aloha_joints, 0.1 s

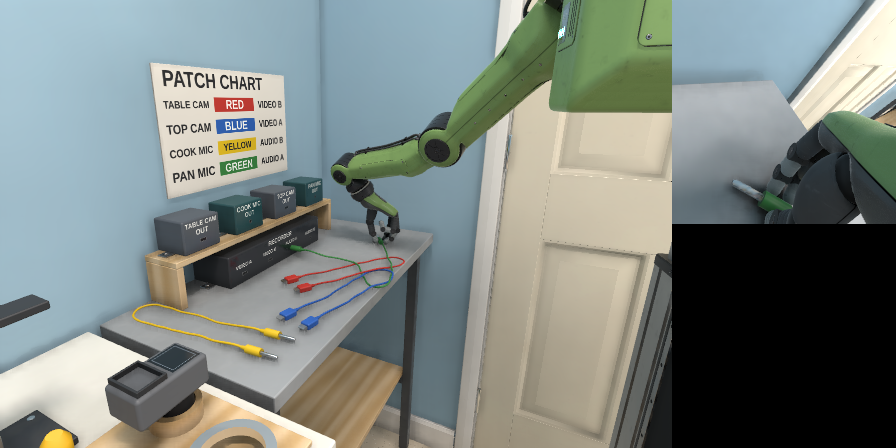R joints 34 30 38 -102 135, 418 -506 815, 4 1 -100, -93 -36 -4, 12, tips 15 32 124, 24 58 126, 6 59 125, -10 40 66. Torso joints 787. Base. Camera 232 526 1174, 28 -91 -29, -96 -29 -1
[0.596, 0.515, 0.663, -1.783, 2.364, 0.12, 0.015, 0.032, 0.124, 0.024, 0.058, 0.126, 0.006, 0.059, 0.125, -0.010, 0.040, 0.066, 0.787, 0.000, 0.000, 0.000]

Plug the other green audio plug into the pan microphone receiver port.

[0.604, 0.512, 0.643, -1.769, 2.361, 0.00, 0.017, 0.049, 0.119, 0.022, 0.053, 0.123, 0.006, 0.051, 0.122, -0.010, 0.040, 0.063, 0.787, 0.000, 0.000, 0.000]
